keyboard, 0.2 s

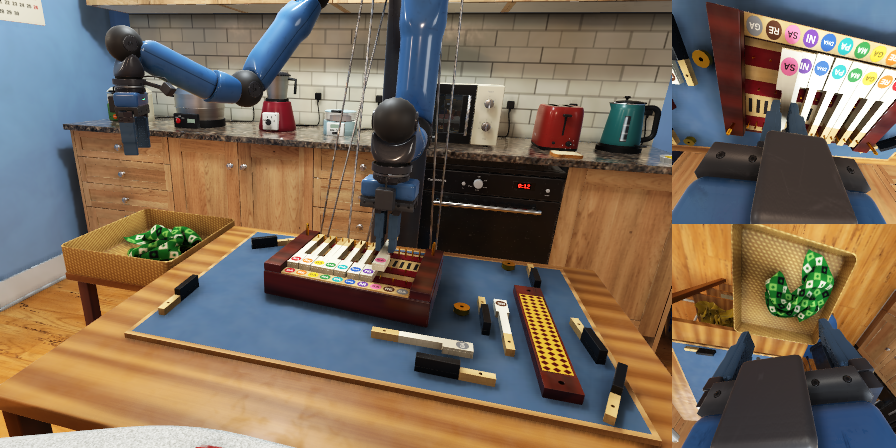R -465 174 1002, 0 100 0, -15 0 99, 94. L 103 293 723, 0 100 0, -94 0 34, 13. Base. Camera 401, 1 33 94, 100 -3 0

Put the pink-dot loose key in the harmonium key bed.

L> d1 f4 x5
